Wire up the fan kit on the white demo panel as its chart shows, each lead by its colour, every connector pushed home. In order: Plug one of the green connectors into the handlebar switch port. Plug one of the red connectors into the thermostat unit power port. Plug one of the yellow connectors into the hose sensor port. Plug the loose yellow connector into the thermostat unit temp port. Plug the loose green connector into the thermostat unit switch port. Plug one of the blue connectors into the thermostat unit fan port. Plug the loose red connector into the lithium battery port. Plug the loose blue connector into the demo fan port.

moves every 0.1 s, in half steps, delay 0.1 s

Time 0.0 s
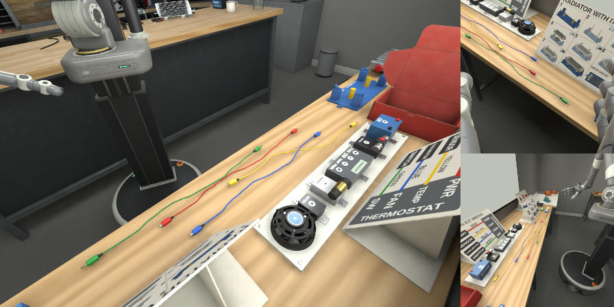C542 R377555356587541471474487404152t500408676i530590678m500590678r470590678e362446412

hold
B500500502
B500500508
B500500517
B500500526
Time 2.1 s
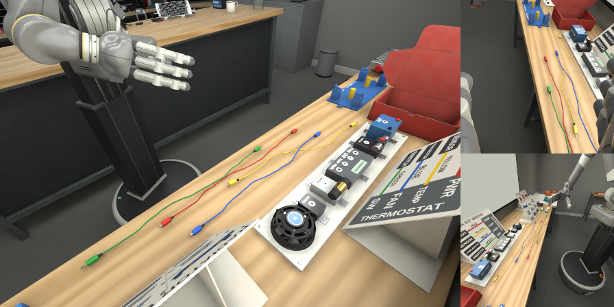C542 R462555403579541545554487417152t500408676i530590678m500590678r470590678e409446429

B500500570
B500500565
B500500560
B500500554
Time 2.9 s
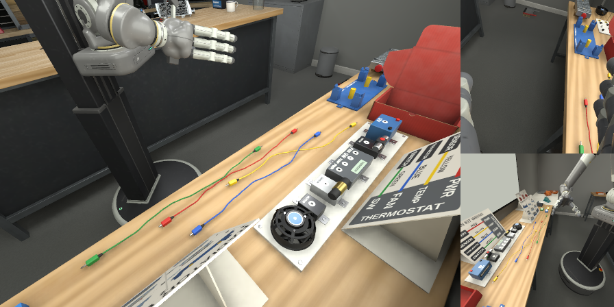C542 R479555438560541569578487439152t500408676i530590678m500590678r470590678e421446446

B500500517
B500500509
R501500498 B503500500
B513500492
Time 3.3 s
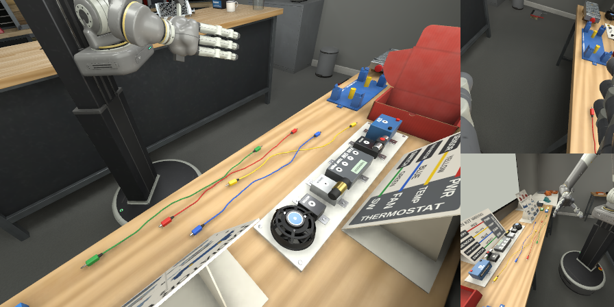C542 R481555442558541571580487442152t500408676i530590678m500590678r470590678e422446447

B526500483
B538499475
R504502500 B548499468
R499500497 B555498465
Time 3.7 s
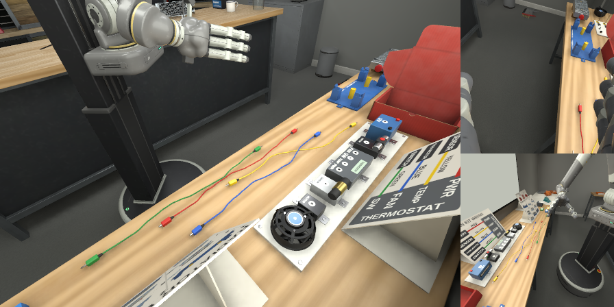C542 R494555433563541566576487436152t500408676i530590678m500590678r470590678e436446442

R501500498 B559498461
B560498462
B557498464
B551498467
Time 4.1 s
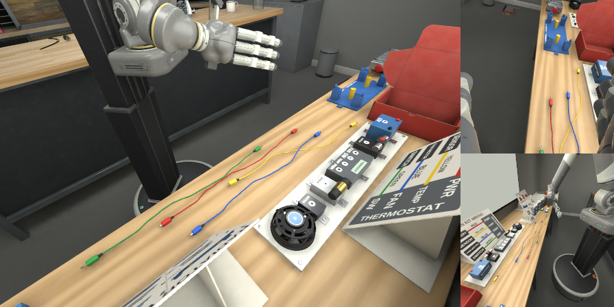C542 R515555415570541559568487428152t500408676i530590678m500590678r470590678e458446431

B543499473
B532499481
B519499487
R497498504
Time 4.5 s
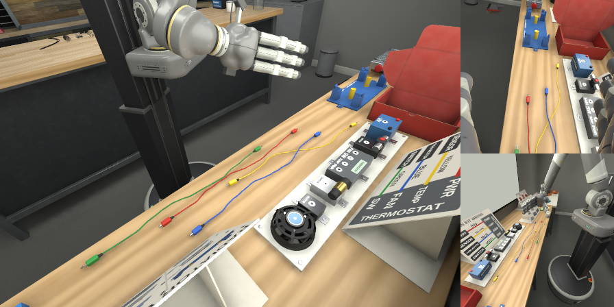C542 R525555404574541554563487423152t500408676i530590678m500590678r470590678e470446424

hold
R498498502
hold
hold
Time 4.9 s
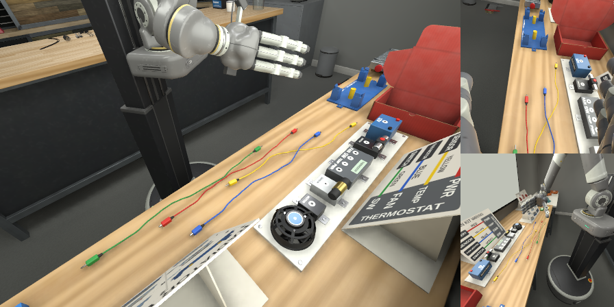C542 R525555404574541554563487423152t500408676i530590678m500590678r470590678e470446425

hold
B500500500
E490500
E466500
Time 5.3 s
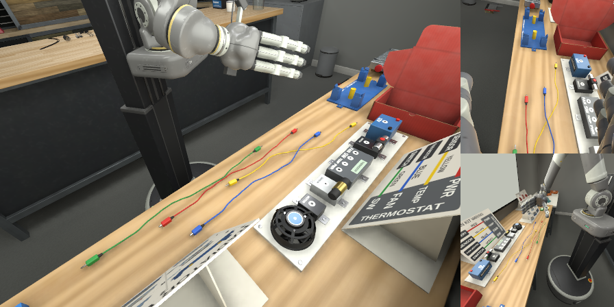C542 R525555404574541554563487423152t500408676i530590678m500590678r470590678e470446425

E434500
E402500
E376500
E361500
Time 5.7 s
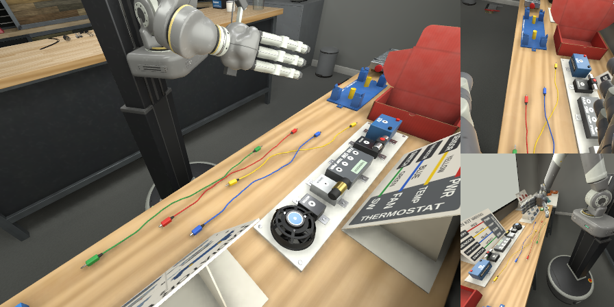C542 R525555404574541554563487423152t500408676i530590678m500590678r470590678e470446425

E357500
E366500
E387500
E417500
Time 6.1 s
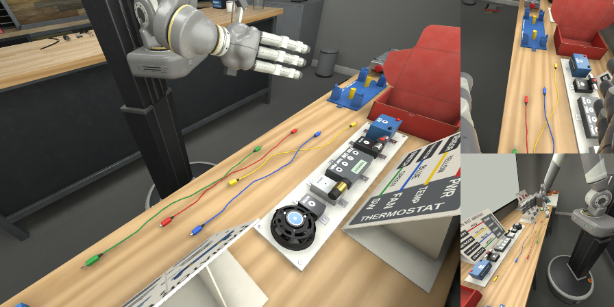C542 R525555404574541554563487423152t500408676i530590678m500590678r470590678e470446425

E452500
hold
hold
hold
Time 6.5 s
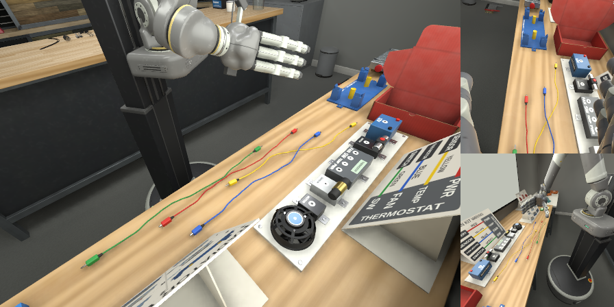C542 R525555404574541554563487423152t500408676i530590678m500590678r470590678e470446425

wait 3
Ri500501500r500501500
Ri500507497r500507497
Ri500517491r500517491
Ri500524487r500524487
Ri500522487r500522487
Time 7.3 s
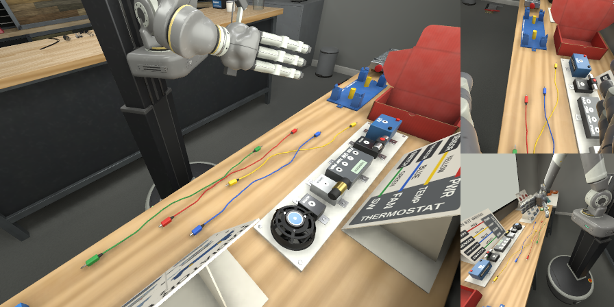C542 R525555404574541554563487423152t500408676i530600673m500590678r470600673e470446425

Ri500517488r500517488
hold
hold
Ri500505496r500505496
R497502498t500505500i500506495m500495500r500506495
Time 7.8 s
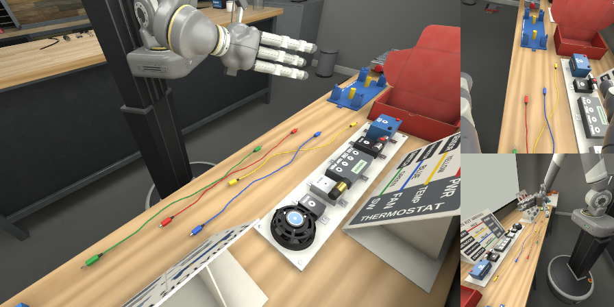C542 R525555404574541554563487423152t500407676i530619662m500590678r470619662e470446425

R486506489498502503500t500512500m500488500
R474512477495506504500
R459520463494508506500t500510499m500490499
R446528453492512509500t500508499m500490499
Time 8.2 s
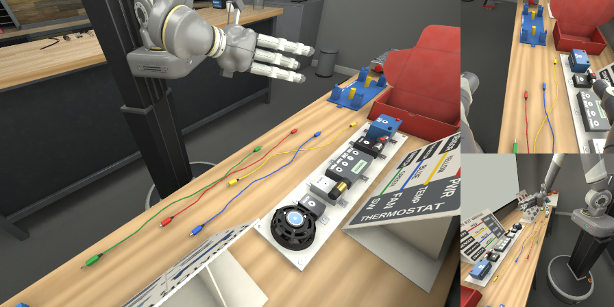C542 R521557401575543551561486422137t500418676i530624658m500579679r470624658e469447423

R438532444491516511500t500507500m500489500
R432534439491520511500t500507500m500488500
R426536436490524513500t500507500m500487500
R426536436492526514500t500507500m500488500
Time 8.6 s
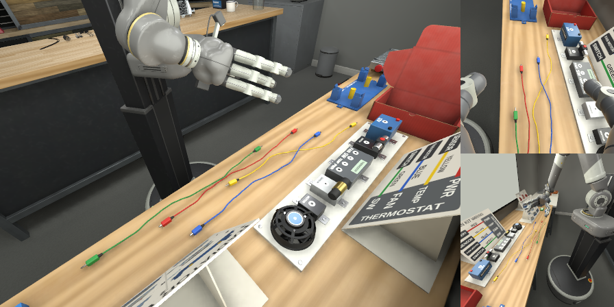C542 R506565388577552537551486415116t500426676i530624658m500565678r470624658e466448417

R428536437494526513500t500508500m500488500e500514474
R428536437494528513500t500508499m500488500e503516472
R431536437494532513500t500509500m500488497
R430536438495534511500t500509500m500488491
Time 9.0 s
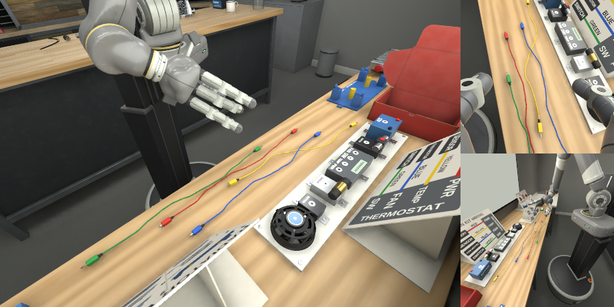C542 R490573373577561518533486407093t500435676i530624658m500551678r470624658e466452411

R430536441497534512500t500510500m500487485
R433534441497534512500t500510500m500488485
R438532444498536511500t500510500m500489491
R439530446500536512500t500510495m500490496
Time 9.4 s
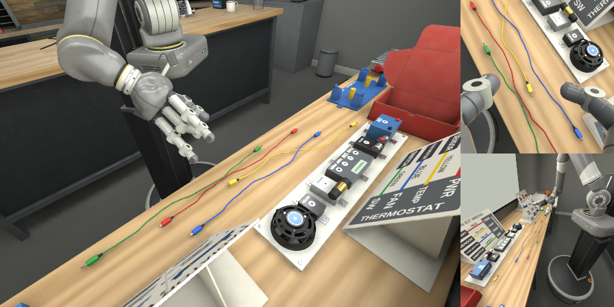C542 R474581359574567497509487401065t500445676i530624658m500534662r470624658e465457403

R443528451500536512500t500512490m500494499e516522482
R448528452501538510500t500512485m500494499
R451526454502538508500t500513486m500495500
R450524455502536508500t500511490m500495500
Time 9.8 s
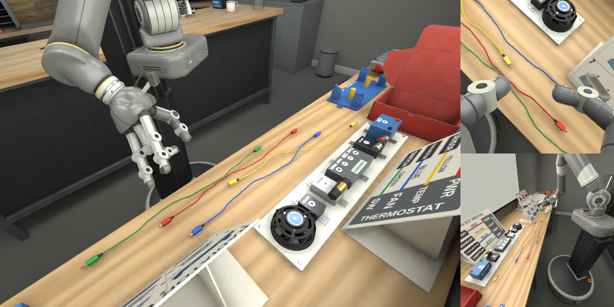C542 R461588348566572479482488402042t500460665i530624658m500526660r470624658e468462398

R452524459502536508500t500508495
R458522461500536507500t500506499
R460520462500538507500t500505501
R461520464503538507500t500507501
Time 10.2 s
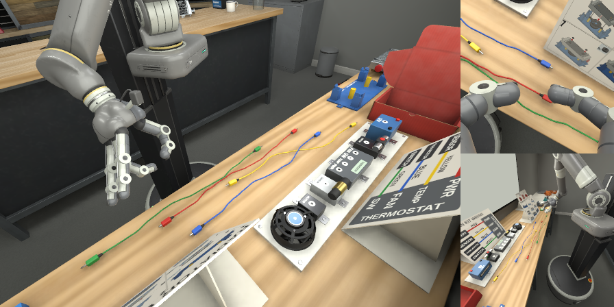C542 R450593338554576464457488411028t500470657i530624658m500522660r470624658e471467394

R463520468503536507500t500503500i500501499m500497499r500501499
R466518468504536505500t500505498i500498502m500493497r500498502e538532495
R468518469504538505500t500500499i500501499m500498499r500501499e542532497
R469516470504538505500t500504499i500499501m500495498r500499501e538528500
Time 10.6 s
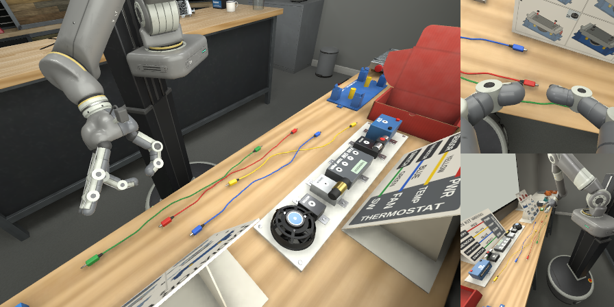C542 R441597331540580454434490426019t500475657i530622659m500518659r470622659e478474392

R470514472502538504500t500501501i500503497m500504502r500503497
R472516473502536504500
R475516475505536503500
R475514475503538502500i500503497r500503497
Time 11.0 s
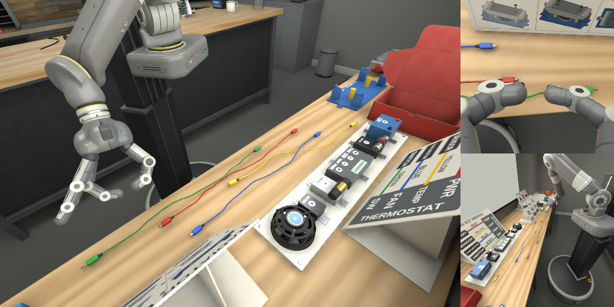C542 R433601325524582448416490446020t500476658i530622659m500520660r470622659e485480392

R475514475503538502500
R477514477503536502500
R479512478503536502500
R478512479504538500500i500504496r500504496
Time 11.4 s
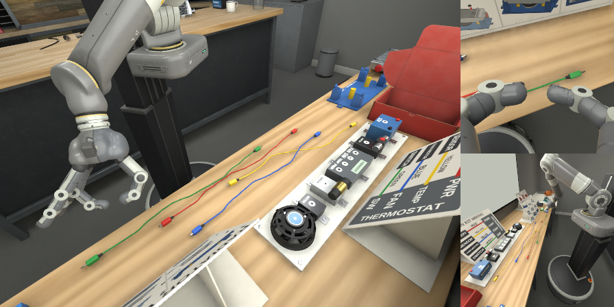C542 R426604319508584447405491472021t500476658i530622659m500521660r470622659e491486392

R479512480504536500500
R480512479504536500500
R479514480504536500500
R481514481504536500500
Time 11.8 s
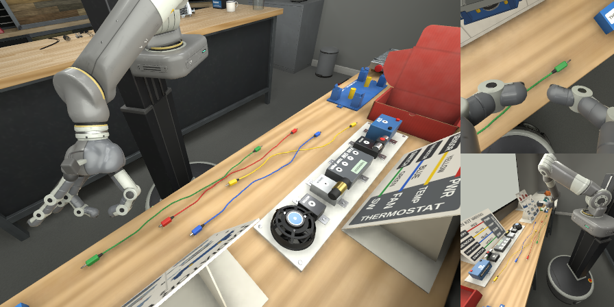C542 R421607315494586450400492499021t500476658i530622659m500521660r470622659e493490392

R481512481504536500500
R480512483503536499500
R480512483503536499500
R480514483503536499500
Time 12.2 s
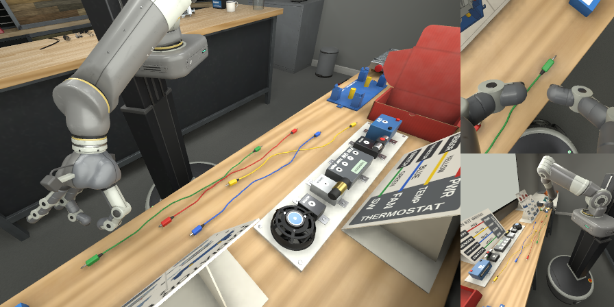C542 R416610311481588456404493527021t500476658i530622659m500521660r470622659e493493390

R483514482503536499500
R484514483504538498500
R483516485504538498500
R481518486501536498500
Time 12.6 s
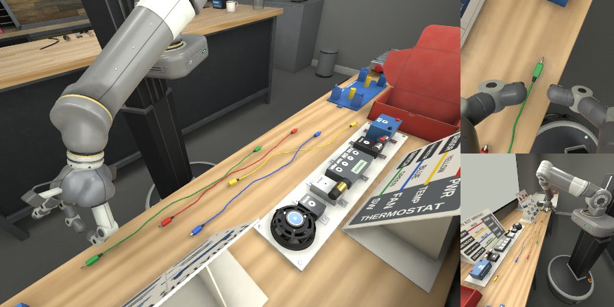C542 R412614307471589466415493553021t500476658i530622659m500521660r470622659e494501387

R485518486501530498500
R488518488501526498500
R493520493501520498500
R493518496501512498500
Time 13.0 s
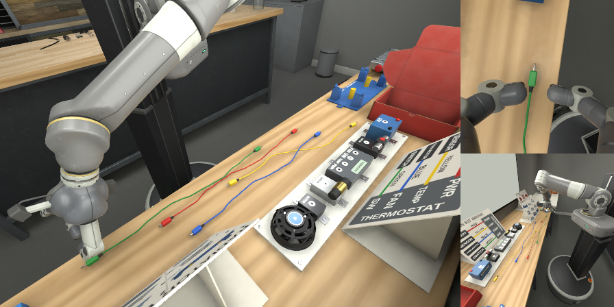C542 R408618305466590474429494571021t500476658i530622659m500521660r470622659e495512384

R497512498500506500500
hold
hold
hold
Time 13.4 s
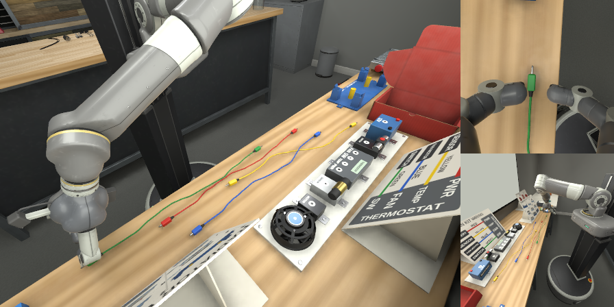C542 R408620304465590476432494573021t500476658i530622659m500521660r470622659e495514384

R502514501
R504530500
R504538500
R502538501499502497500
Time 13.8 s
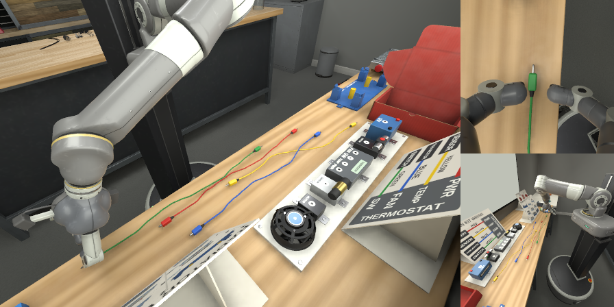C542 R408624304465590476432494573021t500476658i530622659m500521660r470622659e495517383

R503536502e499528495
R504534500500500500500e502530497
R503530499
R500524500
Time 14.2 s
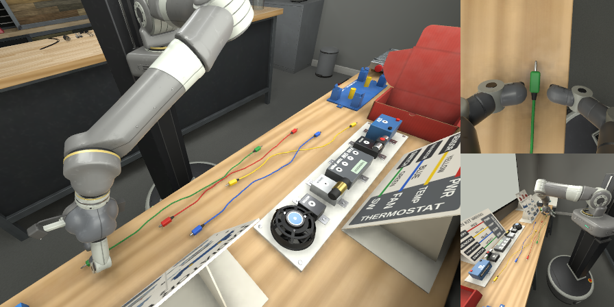C542 R409632305465591476433494574021t500476658i530622659m500521660r470622659e495523382

R499518502
R502512501
hold
R499504502
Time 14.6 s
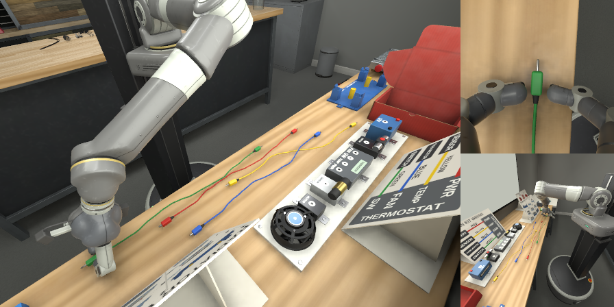C542 R409636305465591476433494574021t500477657i530622659m500521660r470622659e495524381

R499504502
Rt500499501
Rt500503501i500503498m500496500r500503498
Rt500504501m500495500
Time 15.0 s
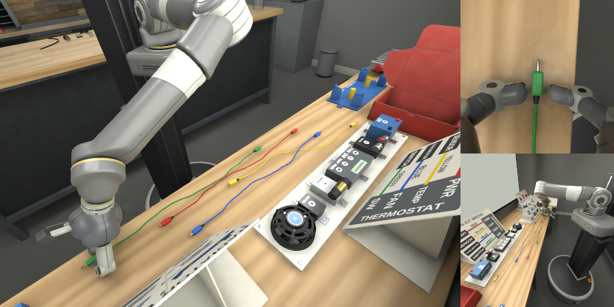C542 R409636304466591475433495574020t500477657i530623659m500521660r470623659e494524381

Rm500495500
Rt500504500m500495500
Rt500503500m500495500
Rt500503500m500495500
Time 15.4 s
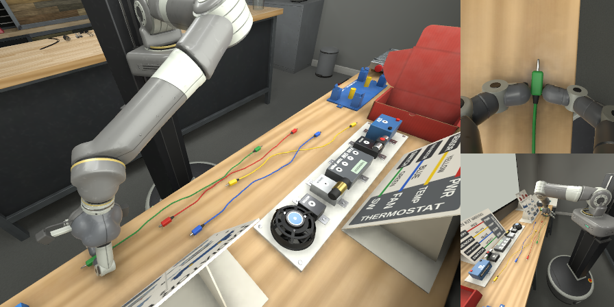C542 R409636304466591475433495574010t500481658i530624657m500515661r470625657e494524381

Rt500500499m500497498
Rt500503498i500495505m500493495r500495505
Rt500506496i500493506m500488492r500493506
Rt500507496i500493506m500487492r500493506
Rt500508497i500492506m500487494r500490508
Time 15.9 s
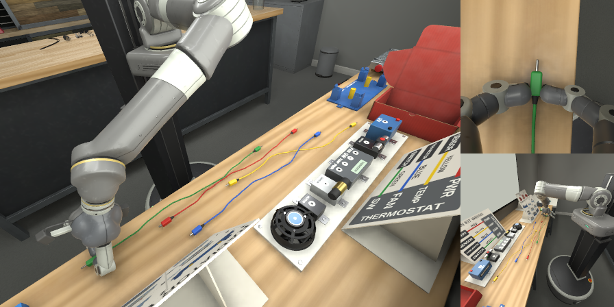C542 R409636305466591476433494574008t500482656i530620661m500513659r470619662e494524381

Ri500492506r500493505
Ri500492506r500495503
Ri500492505r500497502
Ri500492505m500487493
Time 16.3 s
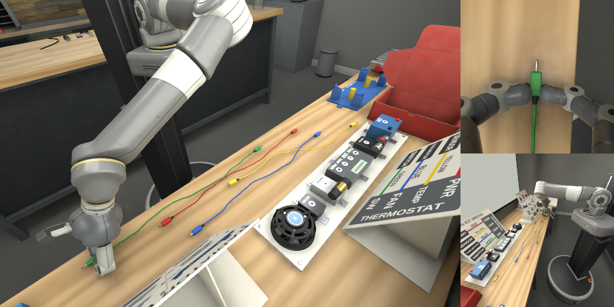C542 R409636305466591476433494574007t500482656i530611668m500513659r470606671e494524381

R500498500i500492505
R503484502i500492504
R510468506500502496500t500506497i500494503m500489494
R531456514502506489500t500503499i500496502m500493497r500502499
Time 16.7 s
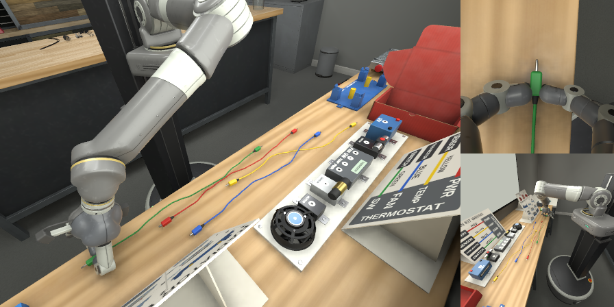C542 R410634305466591476433494574007t500482657i530601674m500513659r470605672e495521382

R551452524504508486500i500495502m500495497
R572458532507510481500m500494497
R585468540508512475500t500504498m500492496
R591478544507512474500t500505498m500491495r500501499
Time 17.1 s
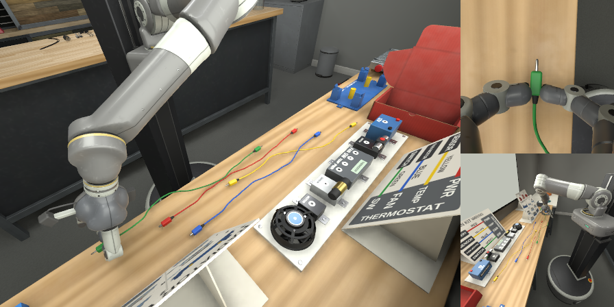C542 R423625311476595480438501578008t500482657i530596676m500513660r470607671e499509388

R592482545508512475500t500506497m500489494
R597486545508512475500t500507496m500488493
R597490545508512475500t500508496m500487492r500497501
R597492545508512475500m500487493r500496502e515470533
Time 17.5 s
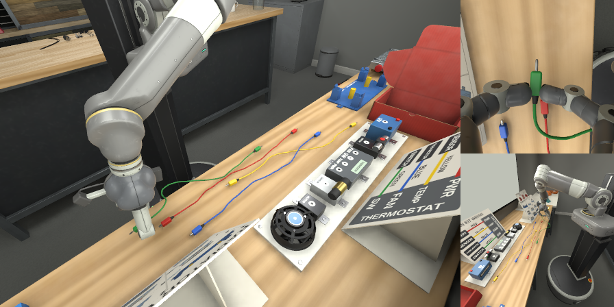C542 R444621321494599486446508584007t500482657i530595676m500513660r470607670e503499395

R595490544507512476500m500486493r500495503
R597490545506510478500r500494503
R597490545506510478500
R596492547507510476500
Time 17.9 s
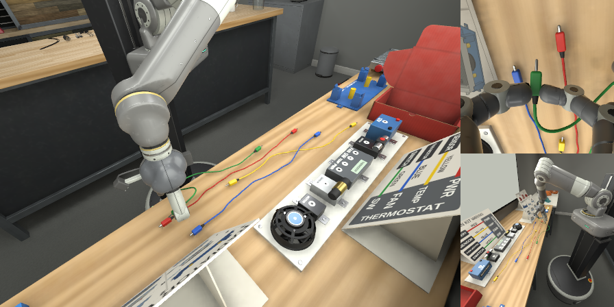C542 R466619331510599490456513589007t500482657i530595676m500512660r470601674e507492404

R594492546506510478500t500508496r500497501
R595492544505510480500r500497501
R595492544505510480500
R594492546508508479500t500508497i500499500m500488493r500498501
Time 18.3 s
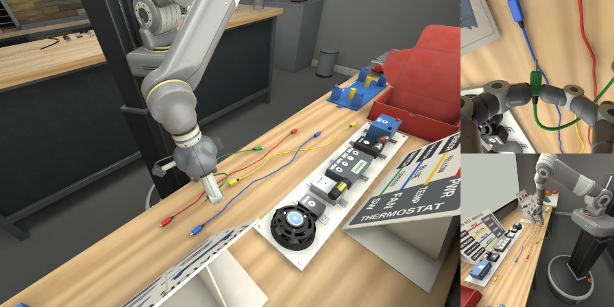C542 R488617341525597492466516593007t500482657i530595676m500512660r470596676e510486412

R595490544506508478500t500508496m500486492
R595492544505510480500t500508497m500488493
R594492546504508482500t500509496m500485492
R594490546504508482500
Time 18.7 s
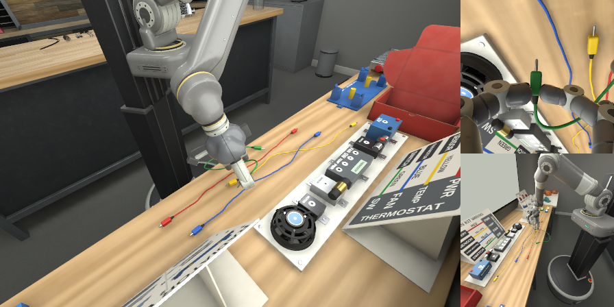C542 R510615350539592494475517595007t500482657i530594676m500512660r470595676e512482421

R594490546505510480500e512494538
R595492544505510480500t500508497m500487493
R595492544505508480500t500509496m500485492
R594490546505508480500
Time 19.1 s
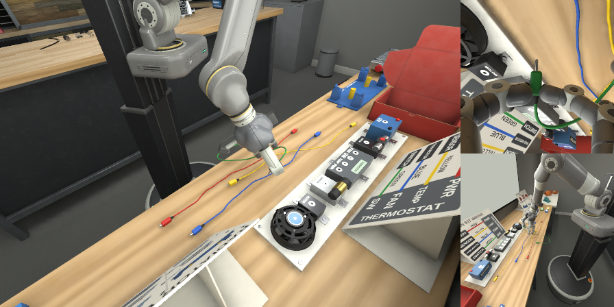C542 R532613360551586494485516598007t500482657i530594676m500513660r470595676e515481429

R594490546505510480500
R594492546505510480500
R594492546505510480500
R595490544504510479500e515510540
